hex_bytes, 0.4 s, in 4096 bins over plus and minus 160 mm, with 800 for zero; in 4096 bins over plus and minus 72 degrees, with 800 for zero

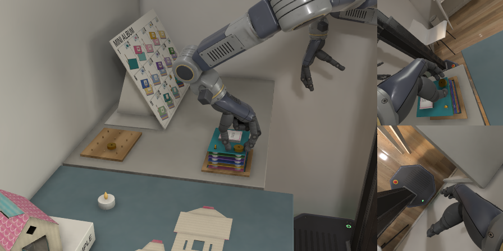R 463 523 1350, 62 76 -18, -76 64 9, 96, tips 15 -12 123, 21 106 124, 4 106 125, -13 107 122, -28 104 102. L 121 528 907, 2 100 0, -100 2 -3, 31, tips 15 -24 125, 24 -70 126, 6 -70 125, -10 -41 65, -22 -40 59. Base. Camera 1401, 0 46 89, 100 0 0

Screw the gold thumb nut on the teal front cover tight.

8008008008008008000008008008008008008008008008008008008008008008008107FC8018057E82F9AF880080080080080080080080080080080C808800800800800800800
